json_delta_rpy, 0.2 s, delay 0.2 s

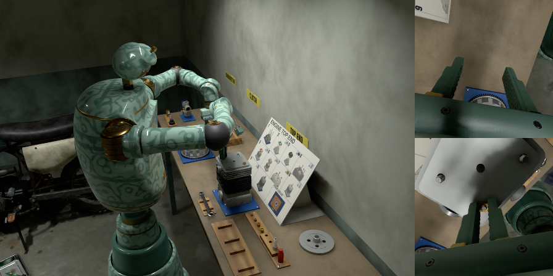R 397 38 206, 0 0 -100, -42 -91 0, 13. L 370 251 207, 7 -20 -98, -97 -26 -1, 56. Base. Camera 380 -1330 976, -3 89 -45, 100 0 -6

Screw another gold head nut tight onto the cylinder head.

{"right": {"grip": 0.22}}
